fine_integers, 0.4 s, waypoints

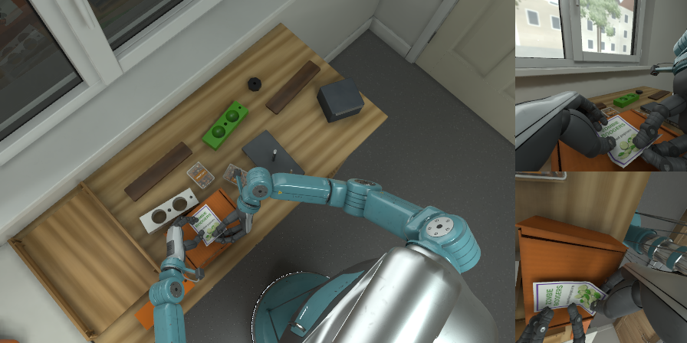R 448 60 106, 27 90 -34, -63 -10 -77, 0, tips 17 41 124, 22 53 125, 4 52 126. L 508 90 98, 0 -72 -70, -95 21 -21, 23, tips 17 -27 124, 21 -66 126, 4 -66 125. Base. Camera 257 155 1319, 20 -25 -95, -69 -72 4
44783,6031,10590,-17273,8450,2163,0,1679,4139,12444,2225,5273,12524,430,5197,12569,50826,8966,9754,14990,-20431,8622,2348,1709,-2745,12424,2138,-6626,12562,383,-6559,12533,0,0,0

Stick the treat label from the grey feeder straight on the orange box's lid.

44722,6031,11016,-17267,8434,2181,210,1699,3742,12456,2393,5566,12483,432,5420,12491,50724,8967,9047,15020,-20461,8557,2482,1099,-2718,12429,2143,-6647,12567,352,-6641,12584,-1,-8,1
